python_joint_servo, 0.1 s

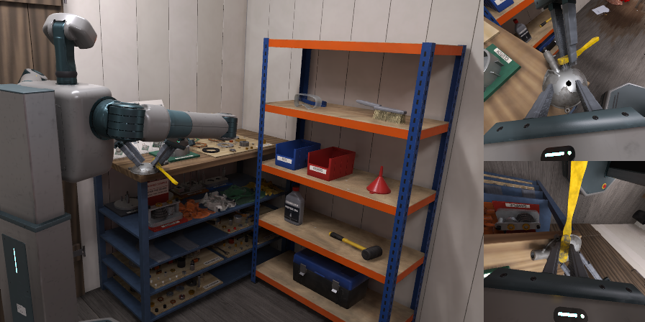R joints 81 16 -92 80 -66 64 -17, 586 99 909, -28 52 -81, -89 17 42, 21. L joints 103 58 -129 122 -106 22 8, 562 186 906, 32 -57 -76, -88 -48 -1, 58. Torso joints 709. Base. Camera -823 -1151 1470, 84 47 -28, 50 -86 4
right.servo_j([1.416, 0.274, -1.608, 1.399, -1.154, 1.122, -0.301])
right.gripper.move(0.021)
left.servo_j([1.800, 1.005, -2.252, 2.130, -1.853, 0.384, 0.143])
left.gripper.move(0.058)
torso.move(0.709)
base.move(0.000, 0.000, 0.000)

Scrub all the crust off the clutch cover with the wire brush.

right.servo_j([1.432, 0.181, -1.594, 1.283, -1.131, 1.163, -0.314])
right.gripper.move(0.000)
left.servo_j([1.784, 0.985, -2.261, 2.109, -1.839, 0.377, 0.135])
torso.move(0.708)
base.move(0.000, 0.000, -0.001)
